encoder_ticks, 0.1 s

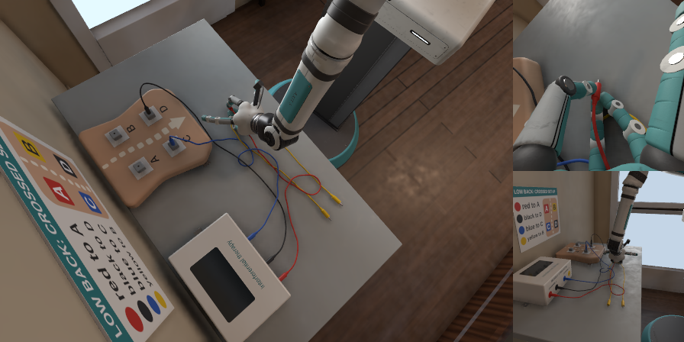R joints -3 67 101 -68 54 -15, 491 -166 22, -13 -75 -64, 11 63 -77, 7, tips 0 -18 146, 113 -37 129, 5 5 146, -7 6 147, -91 -30 143. Torso joints 760. Base. Camera 828 104 804, -29 -10 -95, -64 76 11
2016,2806,3197,1276,2658,1878,7,0,-18,146,113,-37,129,5,5,146,-7,6,147,-91,-30,143,760,0,0,2048

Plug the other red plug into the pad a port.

2016,2806,3197,1277,2658,1877,0,0,-18,147,113,-37,129,3,4,145,-4,7,147,-91,-30,143,760,0,0,2048
